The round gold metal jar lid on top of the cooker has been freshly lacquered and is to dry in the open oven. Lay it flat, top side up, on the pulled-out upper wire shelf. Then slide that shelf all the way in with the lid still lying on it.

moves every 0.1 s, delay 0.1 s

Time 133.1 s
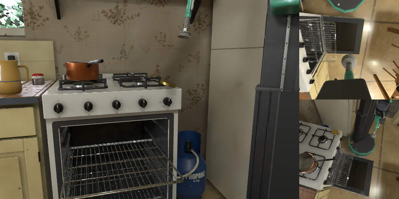C511 R527486431483598486540494409040e586356445

hold
R500501505501498500500
R501503514502494501500
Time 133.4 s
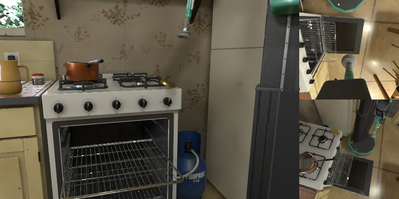C511 R527486431483598486540494409040e586356445

R501506525504490502500
R502509535506486502500
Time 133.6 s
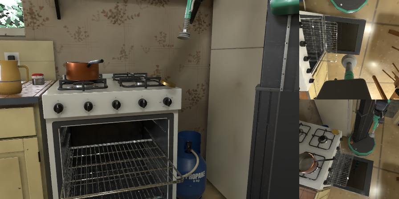C511 R527487435483598487545496411040e586356446

R502510541507483502500
R502511544507482502500
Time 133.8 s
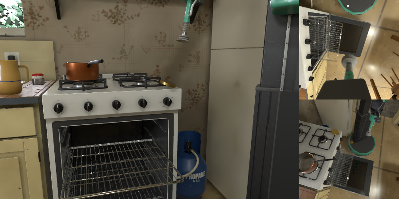C511 R528489443483598490555501416040e585357449

R501511544507482503500
R501511544507482503500
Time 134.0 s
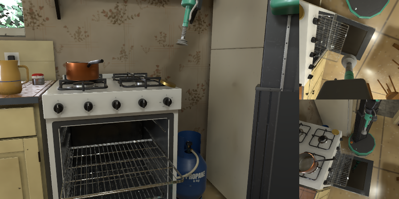C511 R528491452482598492565506424040e584358453

R502511543508482503500
R502511543508482503500
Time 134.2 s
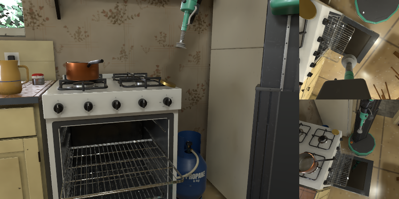C511 R528494461481598494574511434040e583360457

R502511543508482502500
R502511543508482502500
